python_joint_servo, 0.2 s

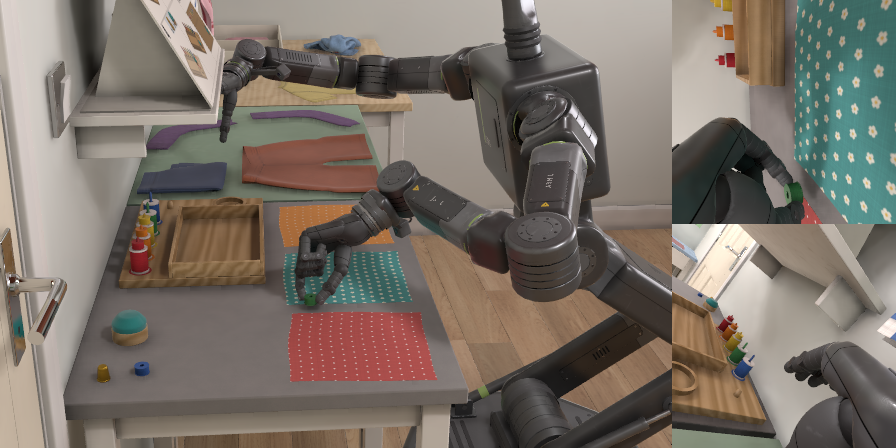R joints 80 54 -55 71 132 -57 -63, 641 -258 909, 27 50 -82, 39 72 57, 96, tips 15 -12 123, 21 106 124, 4 106 125, -13 107 122, -28 104 102. L joints 63 69 -64 137 18 -83 24, 478 320 804, 34 62 -71, -88 47 0, 6, tips 15 -32 124, 15 -61 125, 7 -44 64, -9 -41 57, -21 -41 52. Torso joints 156. Base. Camera 580 1683 1478, -9 -92 -38, -99 10 0
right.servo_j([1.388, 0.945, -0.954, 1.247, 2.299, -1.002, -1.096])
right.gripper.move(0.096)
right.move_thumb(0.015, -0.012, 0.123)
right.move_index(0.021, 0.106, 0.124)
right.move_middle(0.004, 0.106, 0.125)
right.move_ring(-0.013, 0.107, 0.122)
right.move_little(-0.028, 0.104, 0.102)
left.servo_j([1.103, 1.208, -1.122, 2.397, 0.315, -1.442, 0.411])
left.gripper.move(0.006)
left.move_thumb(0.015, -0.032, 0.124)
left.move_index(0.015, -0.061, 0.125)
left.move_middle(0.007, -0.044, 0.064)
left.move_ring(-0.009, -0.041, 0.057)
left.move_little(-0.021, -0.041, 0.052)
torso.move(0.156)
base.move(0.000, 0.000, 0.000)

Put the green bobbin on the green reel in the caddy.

right.servo_j([1.388, 0.944, -0.954, 1.245, 2.299, -1.003, -1.097])
left.servo_j([1.194, 1.172, -1.068, 2.387, 0.454, -1.460, 0.309])
left.gripper.move(0.000)
left.move_thumb(0.016, -0.041, 0.122)
left.move_index(0.017, -0.051, 0.122)
left.move_middle(0.007, -0.045, 0.062)
left.move_ring(-0.010, -0.042, 0.056)
